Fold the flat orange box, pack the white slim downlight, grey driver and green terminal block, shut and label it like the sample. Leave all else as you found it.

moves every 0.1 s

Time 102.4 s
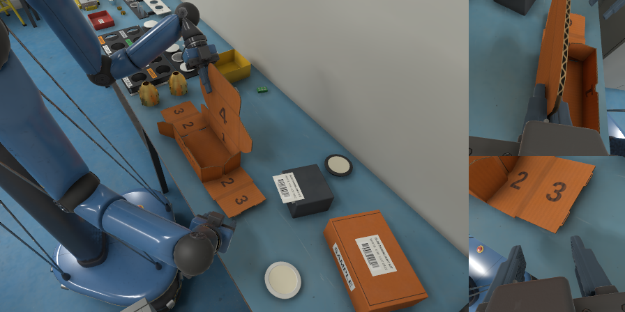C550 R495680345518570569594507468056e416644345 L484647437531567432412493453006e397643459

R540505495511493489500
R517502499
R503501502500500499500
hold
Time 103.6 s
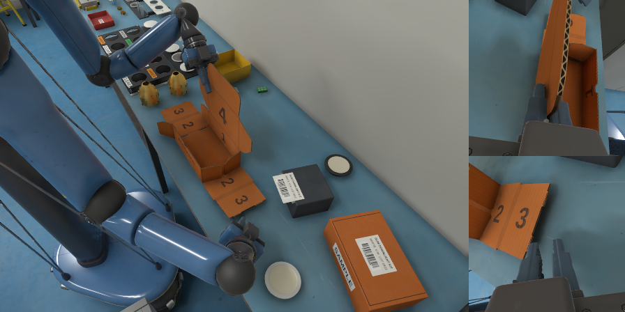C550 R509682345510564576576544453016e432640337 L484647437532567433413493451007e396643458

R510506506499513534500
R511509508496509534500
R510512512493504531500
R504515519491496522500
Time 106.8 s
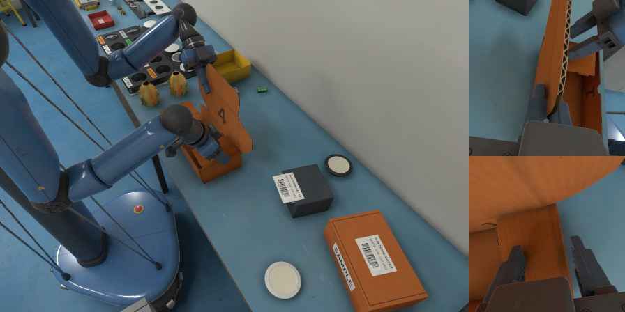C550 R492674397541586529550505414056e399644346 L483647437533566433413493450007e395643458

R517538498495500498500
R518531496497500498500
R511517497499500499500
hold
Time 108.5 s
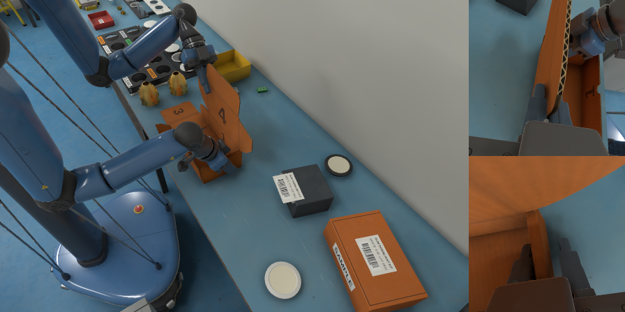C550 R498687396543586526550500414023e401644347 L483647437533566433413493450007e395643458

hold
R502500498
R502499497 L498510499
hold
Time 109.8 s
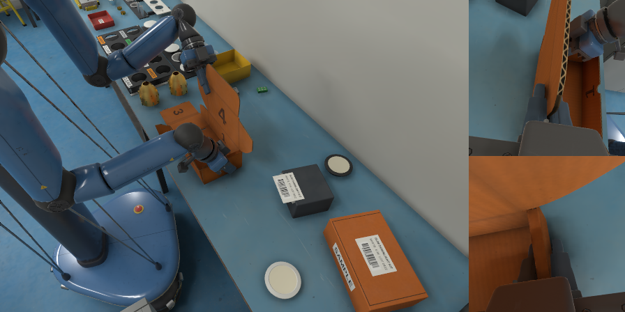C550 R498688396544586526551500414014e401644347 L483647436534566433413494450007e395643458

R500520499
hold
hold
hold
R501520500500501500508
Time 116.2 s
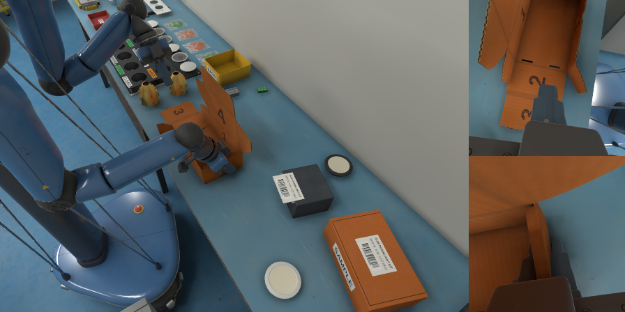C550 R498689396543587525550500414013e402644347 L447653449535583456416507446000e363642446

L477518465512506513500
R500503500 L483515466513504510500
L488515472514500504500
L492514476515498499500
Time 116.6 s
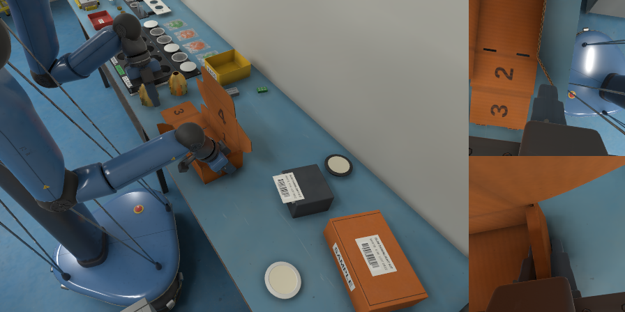C550 R498689396542587524550500414013e402644347 L439660435521594473413506451000e356641456

L493513478515498497500
L493514479515498497500
L496528483511499498500
L500546488505500499500
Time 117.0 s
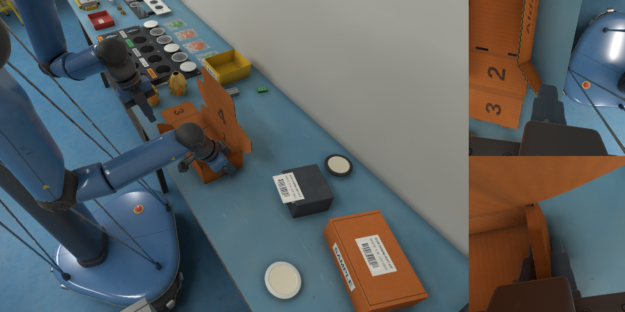C550 R498689396542587524550500414013e402644347 L437669426526596495415520451000e357640468

L501554494
L502552500
L502534513496501499500
L501513529492502497500
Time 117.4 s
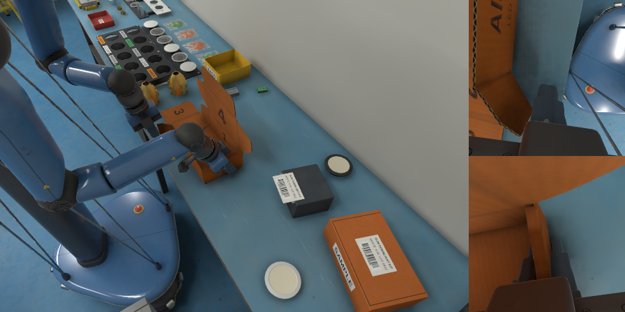C550 R498689396542587524550500413013e402644347 L438689427526596494415520452000e353638470

L507502534491502496500
L517499531492501498500
L528499523494500502500
L535500515496500505500
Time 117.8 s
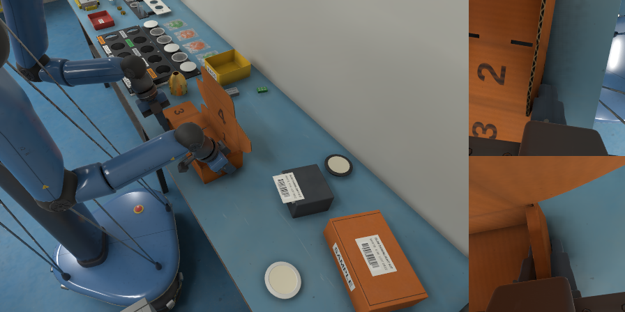C550 R498689396543587524550500413013e402644347 L444689440528594482414516451000e349638456

L536500503497500507500
L535500491498500509500
L529499479501499509500
L521498470503499509500
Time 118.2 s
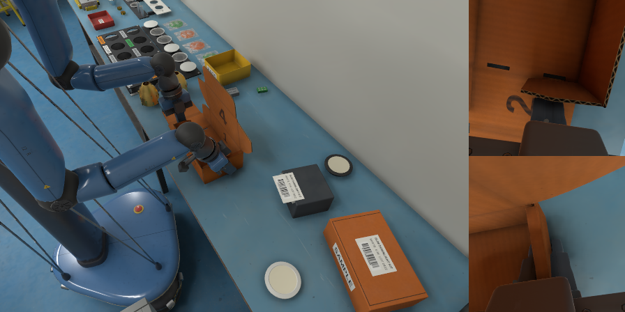C550 R498689396542587524550500413013e402644347 L459689437516597479413504450000e371644455

L508497466503500507500
L497494466
L496477477
L500456493
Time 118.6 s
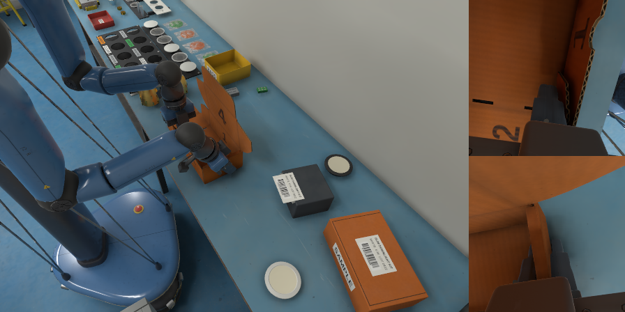C550 R498689396542587525551500414013e402644347 L460684424510598483413500450000e379644454

L502452509496495499500
L503461522492489498500
L498476532488483499500
L494488538484479501500
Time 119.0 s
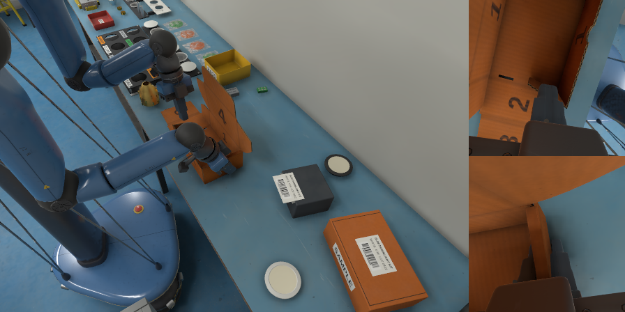C550 R498689396542587524550500413013e402644347 L460667432516595474422496438000e379644454

L495496539483476501500
L499499536483476500500
L500500523488484500500
L501500509496494500500
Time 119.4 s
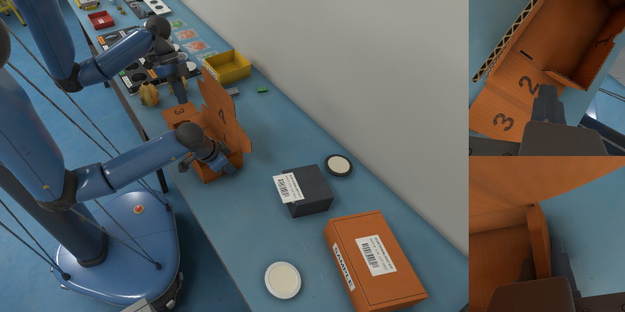C550 R498689396542587524550500413013e402644347 L459665446526587458445478420000e372644452

hold
hold
hold
hold
L499500500
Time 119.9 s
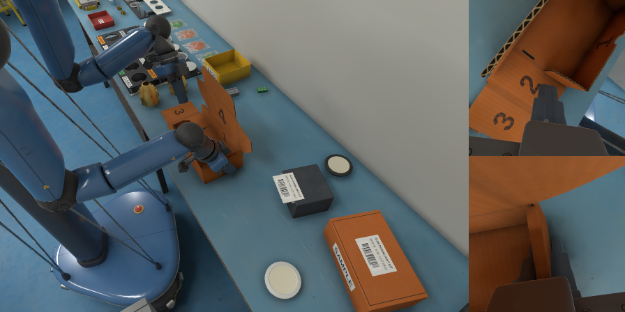C550 R498689396542587524550500413013e402644347 L459666447526587458445478419000e372644452

L498499499
L498498499
L499498499
hold
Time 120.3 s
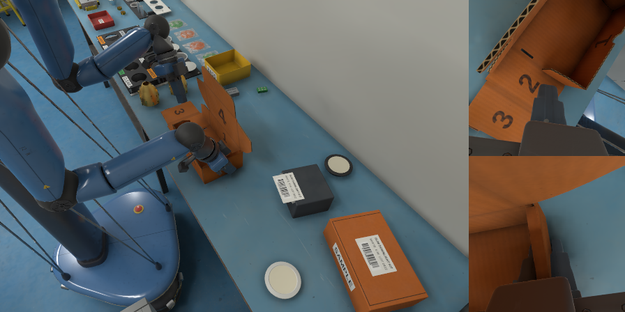C550 R498689396542587524550500413013e402644347 L459665446526587458445478419000e372644452

L500500500
hold
L502501503499498500500
L509505514492489499500
L516510526485480498500
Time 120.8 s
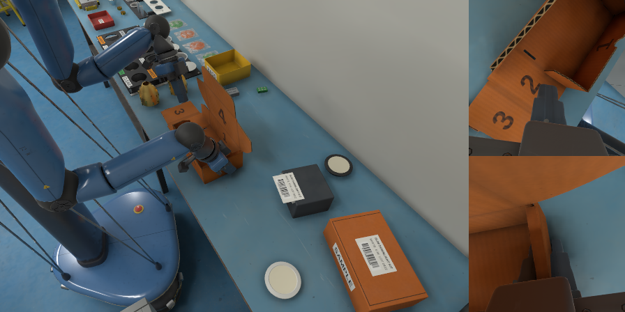C550 R498689396542587524550500413013e402644347 L460666449530585456451474417000e372644451

L521515532483476499500
L525519533483476499500
L530525532486480499500
L534529526490486499500
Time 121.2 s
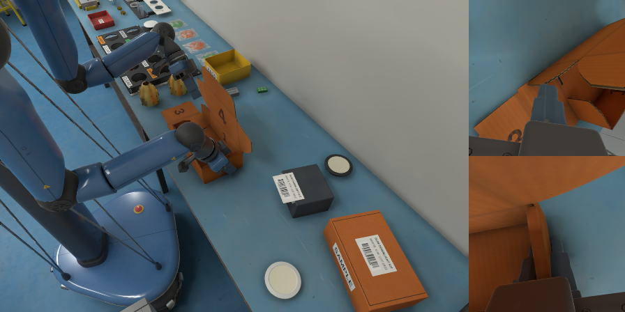C550 R498689396542587524550500413013e402644347 L471674463547572449480453414000e376644452

L538527504495492500500
L534522483
L508513482503498500500
L480504490504496500500
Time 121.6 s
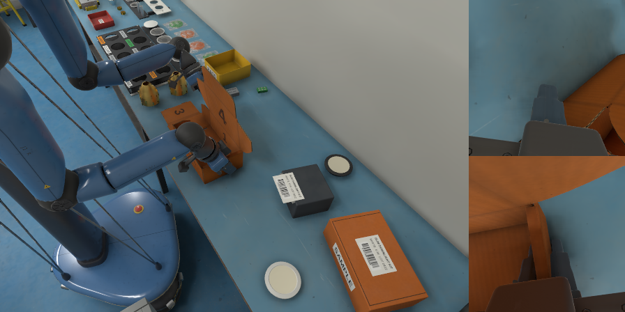C550 R498689396542588524550500413013e402644347 L482684461551570450487449415000e381644454

L469501489504495500500
L472501483504494501500
L477503476505494503500
L483504472507493504500
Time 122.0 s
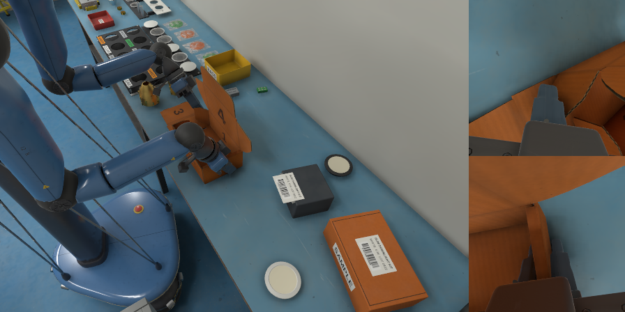C550 R498689396542587525551500414013e402644347 L470685454554574460496455411000e365643448

L491504470511492506500
L498503469515491507500
L508503470517491507500
L516502473519490507500
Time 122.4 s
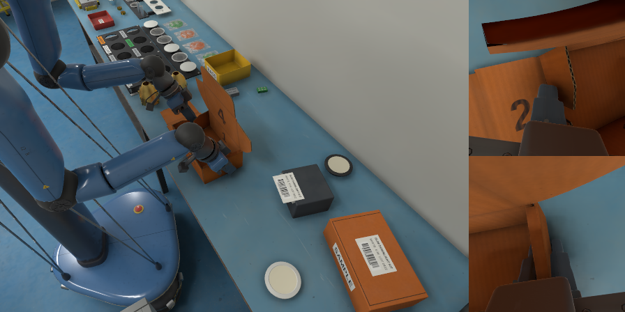C550 R498689396542587525551500414013e402644347 L469686441550585485512476404000e360642455

L525501481519490504500
L530498488517490499500
L516478491511493498500
L495454492
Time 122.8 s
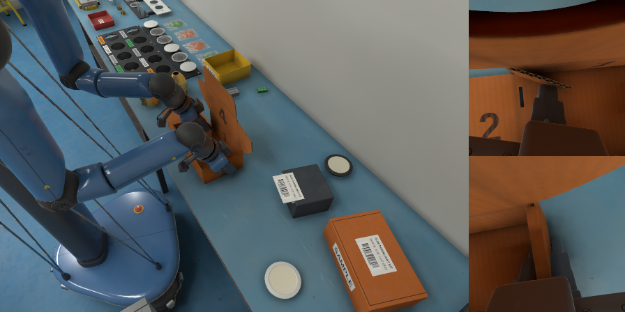C550 R498689396542588524550500413013e402644347 L478683434548587513526500403000e376644456

L476450503501499498500
L464458516501498496500
L454473525502496493500
L448487529503495491500
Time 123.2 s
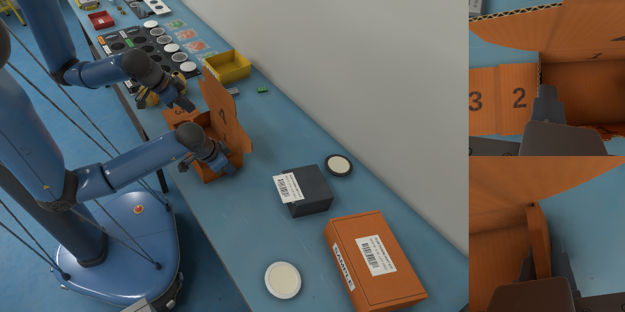C550 R498689396542587524550500413013e402644347 L464665439553583517530500404000e364642461

L445498526504495491500
L444504520504494490500
R500502500503500500500 L447511517501496492500
R501500500507500503500 L450519517497498498500
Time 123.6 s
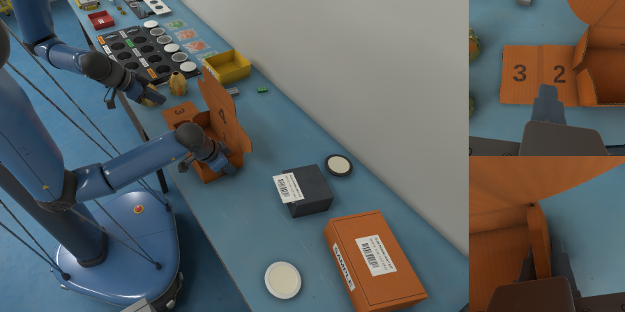C550 R498689396542587526550501413013e402644347 L440666449563574524537500407000e342629486

R501499499509500504500 L465534515496499500500
R501499499510500505500 L486551510499499499500
R501500498511500506500 L505547509503498497500
R502499498511500506500 L519528511506497494500
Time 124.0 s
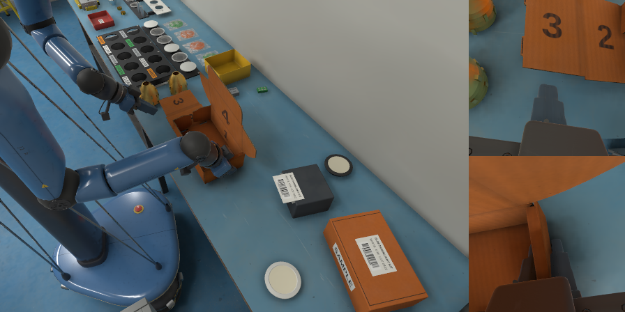C550 R499689396535585538549518415013e402644348 L432684455564572525538498408000e339623495

R501499498508500504500 L525513512505497495500
R500500499 L526506514
R499500500499500499500 L521500513499499499500
R499500501494500496500 L511495505496498498500
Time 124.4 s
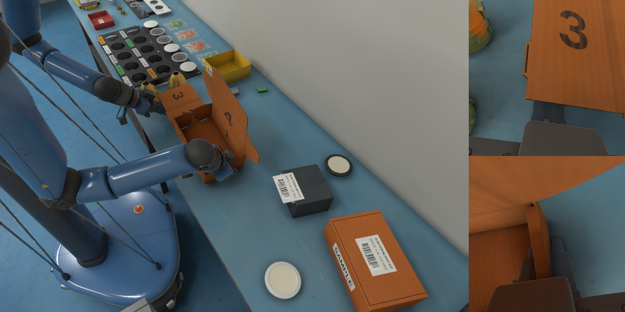C550 R499689395533584543549524416013e403644348 L443688460567568530541499409000e333628476

R499500502491500495500 L503492498494496498500
R499500503490500494500 L501491497494495498500
R499501502490500494500 L501492497494496497500
R499503501490499494500 L501491496493496497500
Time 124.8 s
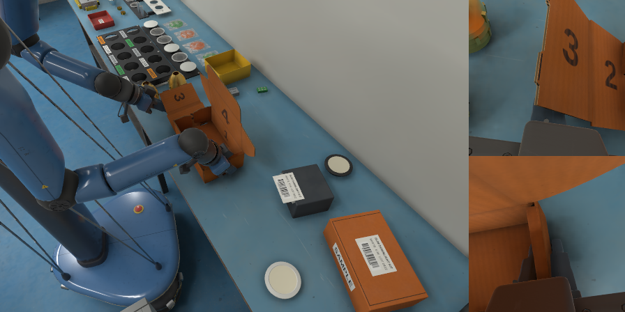C550 R498689396539586531549509413013e401644347 L444684459568568528547489412000e333628476

R499504500492499495500 L500493497494496498500
L500496498
hold
R500503500499499498500
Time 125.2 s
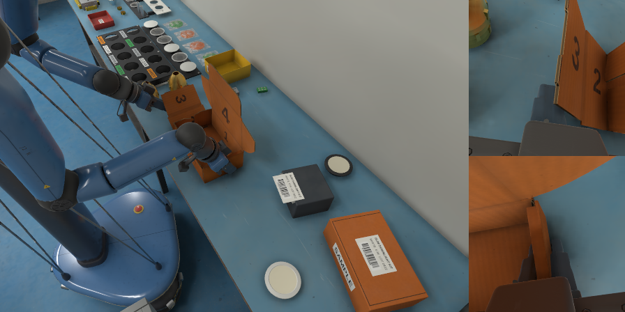C550 R498689396542587525549501413013e402644347 L444682459568569526549484415000e333627476

hold
hold
L509483498499501501513
L518467495497501501525
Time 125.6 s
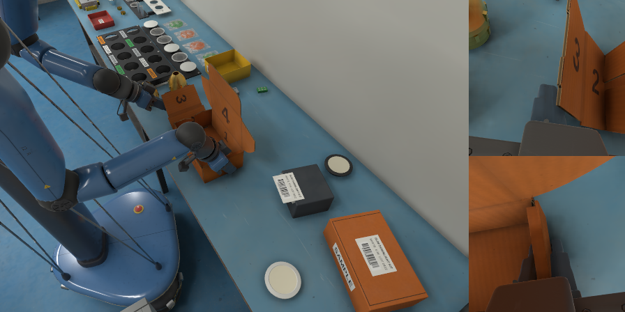C550 R498689396542587524549500413013e402644347 L445680458568569526549484414000e333628475

L521463488496501501500
L521467481496501501540
L523472476496501501540
L525478473496501502540
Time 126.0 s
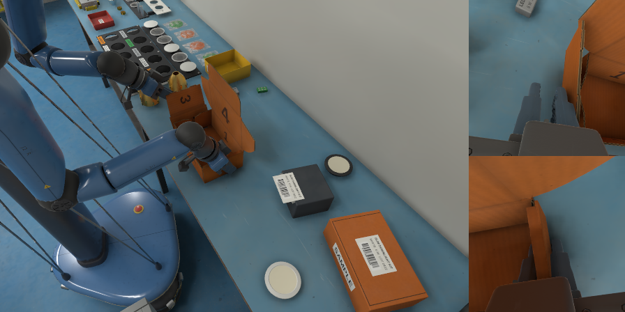C550 R498689397542587524550500413013e402644347 L454665451567571520548479415024e343634471

L528487472497501507531
L530498473499502513500
L529513476501502514500
L526526482503501513500
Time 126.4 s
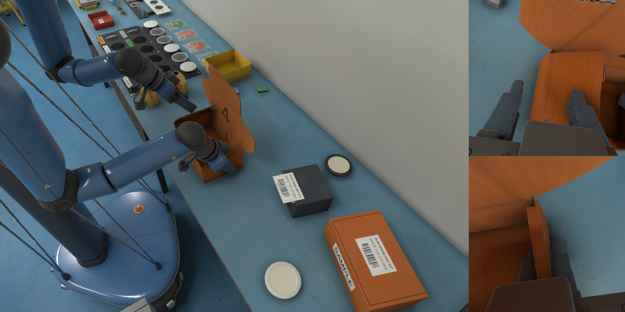C550 R498689396542588524549500413013e402644347 L467664439556581517549485414055e366643461

L518536493505501511500
L511540503505500508485
L507540513505500505500
L505536519503500503500
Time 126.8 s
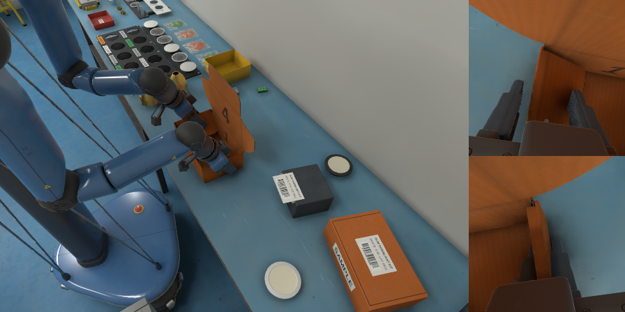C550 R498689396542588524549500413013e402644347 L472678438545586523549497413055e374644457

L502522514
hold
L499502502
R500502499 L499502502
hold
